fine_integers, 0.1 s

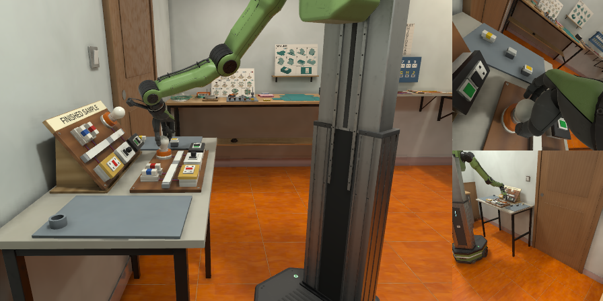R 366 -510 880, 1 2 -100, -78 -62 -2, 52, tips 15 13 125, 24 80 125, 6 80 125, -10 40 66. Base. Camera 901 622 1200, -57 -77 -28, -80 60 -1
36593,-50962,88024,-28083,13593,18,5218,1517,1320,12455,2384,8034,12544,630,8043,12546,-996,4004,6580,0,0,0

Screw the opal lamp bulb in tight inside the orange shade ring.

36550,-50979,88128,-29619,8780,-109,5178,1541,1293,12459,2329,8035,12549,631,8027,12543,-1000,4037,6547,13,0,-2
